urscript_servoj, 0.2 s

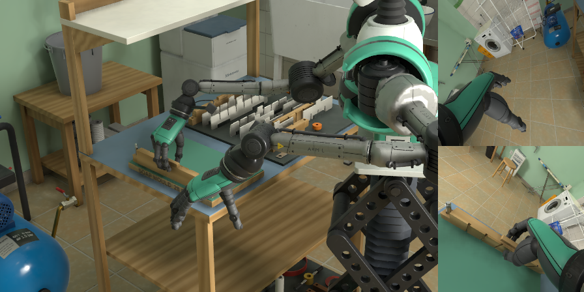R joints 42 14 -28 61 53 -68 -47, 583 -100 871, -1 -2 -100, 51 86 -2, 26, tips 15 27 125, 24 67 126, 6 68 126, -10 40 64, -22 39 58. L joints 88 119 -90 129 82 -50 13, 336 449 1069, 0 0 -100, -100 0 0, 96, tips 15 12 123, 21 -106 124, 4 -106 125, -13 -107 122, -28 -104 102. Torso joints 352. Base. Camera 46 1548 1833, 21 -86 -47, -98 -22 -3
servoj([0.7338, 0.2401, -0.4944, 1.0706, 0.9253, -1.1806, -0.8176]) # right
rq_move(187) # right
set_thumb([0.015, 0.027, 0.125]) # right
set_index([0.024, 0.067, 0.126]) # right
set_middle([0.006, 0.068, 0.126]) # right
set_ring([-0.010, 0.040, 0.064]) # right
set_little([-0.022, 0.039, 0.058]) # right
servoj([1.5396, 2.0805, -1.5635, 2.2499, 1.4322, -0.8750, 0.2217]) # left
rq_move(0) # left
set_thumb([0.015, 0.012, 0.123]) # left
set_index([0.021, -0.106, 0.124]) # left
set_middle([0.004, -0.106, 0.125]) # left
set_ring([-0.013, -0.107, 0.122]) # left
set_little([-0.028, -0.104, 0.102]) # left
set_torso([0.352])
set_base([0.000, 0.000, 0.0000])

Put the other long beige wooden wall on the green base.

servoj([0.7385, 0.2601, -0.4886, 1.1355, 0.9247, -1.2280, -0.7766]) # right
rq_move(186) # right
set_ring([-0.010, 0.040, 0.066]) # right
set_little([-0.021, 0.039, 0.060]) # right
servoj([1.5397, 2.0814, -1.5633, 2.2508, 1.4321, -0.8750, 0.2218]) # left
set_base([0.000, 0.000, 0.0001])
